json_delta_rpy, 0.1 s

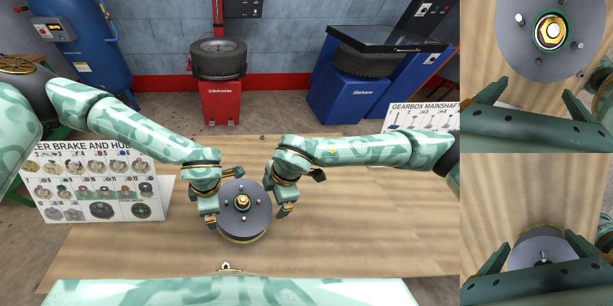R 337 -136 129, 0 -1 -100, -99 -16 0, 110. L 307 55 133, 1 0 -100, -99 -16 -1, 110. Base. Head 0 50. Camera 132 0 584, 64 0 -77, 0 -100 0

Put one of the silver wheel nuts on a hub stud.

{"right": {"position": {"x": 0.0, "y": 0.0, "z": 6.8}}}
